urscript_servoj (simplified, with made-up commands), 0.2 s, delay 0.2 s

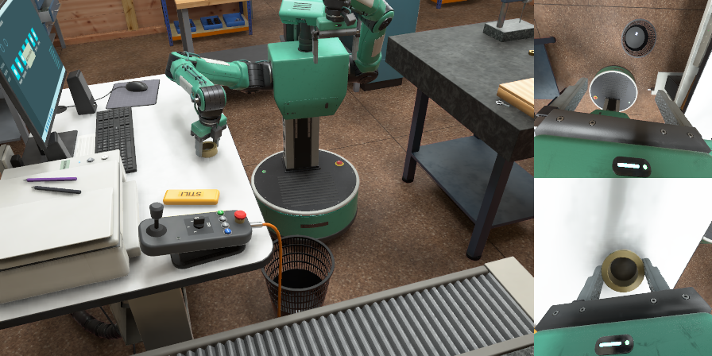R joints 128 43 -122 70 111 -111 -21, 628 -438 917, -21 -18 -96, -65 76 0, 62. L joints 143 -5 -120 36 -33 115 -140, 578 -11 1170, 0 0 -100, 0 -100 0, 110. Torso joints 337. Camera 1885 -340 1724, -79 6 -60, 11 99 -5
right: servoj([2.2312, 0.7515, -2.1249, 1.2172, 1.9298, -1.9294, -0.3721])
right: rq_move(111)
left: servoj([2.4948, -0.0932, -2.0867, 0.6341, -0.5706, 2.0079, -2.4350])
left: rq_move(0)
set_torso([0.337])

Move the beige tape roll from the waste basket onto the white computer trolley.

right: servoj([2.2212, 0.7558, -2.1226, 1.2243, 1.9257, -1.9203, -0.3678])
right: rq_move(134)
left: servoj([2.4932, -0.0948, -2.0870, 0.6310, -0.5711, 2.0090, -2.4362])
